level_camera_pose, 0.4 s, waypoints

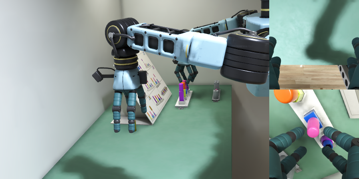R 224 491 1750, 0 100 0, -69 0 72, 28, tips 19 -22 131, 19 22 131, -19 21 131, -19 -21 131. L -36 333 867, 0 100 0, 25 0 97, 112, tips 19 66 131, 19 -66 131, -19 -66 131, -19 66 131. Base. Camera 582, -2 29 96, 100 8 0
R556623688500600500431500572028t500500500i500500500m500500500r500500500 L491583467500600500525500597112t500500500i500500500m500500500r500500500 B500500500

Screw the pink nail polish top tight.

R556623687500600500431500572007t500511500i500489500m500490500r500509500
